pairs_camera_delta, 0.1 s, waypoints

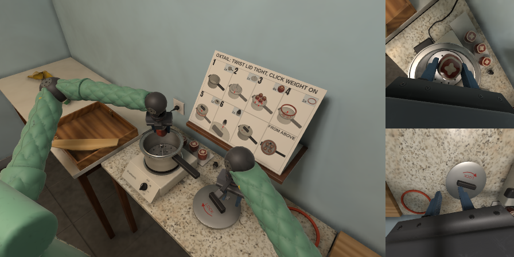R 135 252 805, -1 75 66, -87 -34 37, 40. L -145 7 1066, 0 51 86, 100 3 -1, 53. Camera 1716, 1 -75 -66

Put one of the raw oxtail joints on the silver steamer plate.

R: position x=+0 y=+0 z=+1 rotation rx=+0.7 ry=+0.3 rz=-0.2 | L: position x=-1 y=+33 z=+29 rotation rx=+0.3 ry=-0.3 rz=-0.3 grip=-5
